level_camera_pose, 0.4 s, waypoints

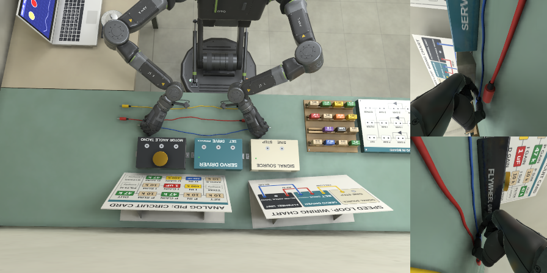R -231 1244 375, -76 65 -2, -1 -4 -100, 3, tips 16 33 107, 18 57 108, 6 44 73, -10 40 65, -21 39 58. L 296 1244 368, 77 64 -3, 1 4 100, 3, tips 17 -33 106, 19 -58 108, 6 -44 73, -10 -40 65, -21 -39 59. Base. Camera 2066, 3 97 26, 100 -3 0
R442811344424565498499496400003t500500500i500500500m500500500r500500500l500500500 L574811342577564497501504600003t500500500i500500500m500500500r500500500l500500500 B500500500

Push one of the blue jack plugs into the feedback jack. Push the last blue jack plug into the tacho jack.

R442809344425567499498496400000t502510495i502490494m500500496r500500496l501500497 L574808342576565497501504600000t502491496i502510495m500500496r500500496l501499496
